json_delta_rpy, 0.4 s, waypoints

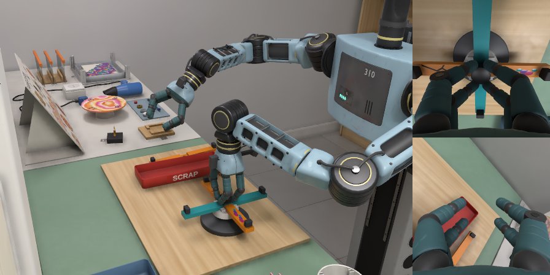R 590 -269 201, 73 24 -64, 62 -63 47, 44, tips 19 -30 131, 19 30 131, -19 30 131, -19 -30 131. L 488 9 92, 0 0 -100, -11 99 0, 7, tips 19 11 131, 19 -13 131, -19 -11 131, -19 9 130. Base. Camera 868 852 697, -32 -84 -43, -94 35 2

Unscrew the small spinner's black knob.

{"right": {"position": {"x": -0.1, "y": 0.2, "z": 0.2}, "thumb": {"thumb_x": 0.0, "thumb_y": 0.1, "thumb_z": -0.7}, "index": {"index_x": 0.0, "index_y": 0.2, "index_z": 0.7}, "middle": {"middle_x": 0.0, "middle_y": 0.2, "middle_z": 0.7}, "ring": {"ring_x": 0.0, "ring_y": -0.2, "ring_z": 0.7}}, "left": {"position": {"x": -0.2, "y": 0.1, "z": 0.3}, "rotation": {"roll": 0.1, "pitch": 0.1, "yaw": -16.7}, "grip": 0.25, "thumb": {"thumb_x": -1.3, "thumb_y": 11.1, "thumb_z": 0.0}, "index": {"index_x": 0.0, "index_y": -9.7, "index_z": 0.0}, "middle": {"middle_x": 0.0, "middle_y": -11.9, "middle_z": 0.8}, "ring": {"ring_x": 0.0, "ring_y": 12.0, "ring_z": 1.2}}, "base": {"forward": -0.3, "left": 0.2, "turn_left": 0.0}}
